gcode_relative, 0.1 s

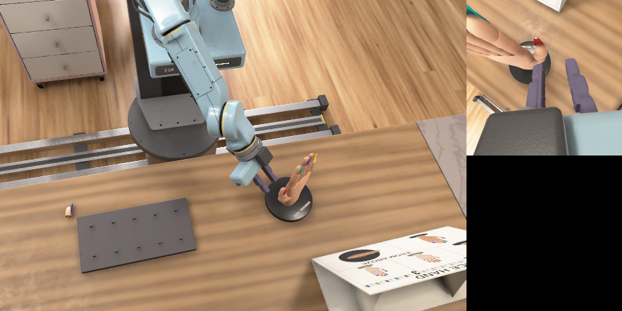R 721 115 193, 54 51 -67, 68 -73 -1, 25. Base. Camera 1141 -174 1129, -46 20 -87, 23 97 10

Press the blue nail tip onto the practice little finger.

G91 G1 X-4.4 Y-25.1 Z4.3 A-0.3 B1.4 C-1.9 S24.9
